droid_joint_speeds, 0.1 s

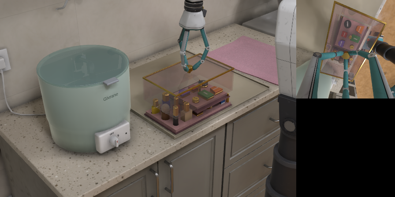R joints 77 36 -74 111 -98 98 92, 428 -46 183, 2 6 -100, -94 34 0, 19, tips 0 -14 197, 14 9 198, -14 9 198. Torso joints 436. Base. Camera -387 1062 879, 58 -63 -51, -75 -66 -4

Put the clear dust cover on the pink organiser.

[0.00, 0.00, 0.00, 0.00, 0.00, 0.00, 0.00, 0.81, 0.000, 0.000, 0.000, 0.000, 0.000, 0.000, 0.000, 0.000, 0.000, 0.000, 0.000, 0.000, 0.00]
